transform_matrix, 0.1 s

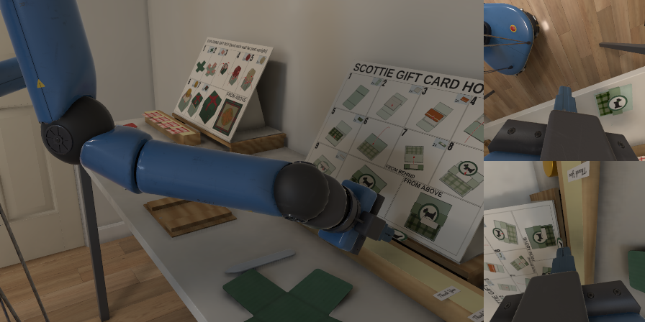R 287 -675 90, 71 -45 -55, -46 29 -84, 0. L 505 187 70, 1 0 -100, 95 32 1, 0. Base. Camera -389 -702 452, 87 35 -35, 37 -93 -1
right matrix: -0.534 -0.465 0.706 0.287 -0.845 0.288 -0.450 -0.675 0.005 -0.837 -0.547 0.090; gripper: 0.000
left matrix: -0.318 0.948 0.007 0.505 0.948 0.318 0.004 0.187 0.001 0.007 -1.000 0.070; gripper: 0.000
base: 0.000 0.000 0.000

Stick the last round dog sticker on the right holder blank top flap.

right matrix: -0.421 -0.486 0.766 0.339 -0.907 0.220 -0.359 -0.637 0.006 -0.846 -0.534 0.085
left matrix: 0.017 1.000 0.003 0.509 1.000 -0.017 0.001 0.157 0.001 0.002 -1.000 0.071
base: 0.000 0.001 0.000
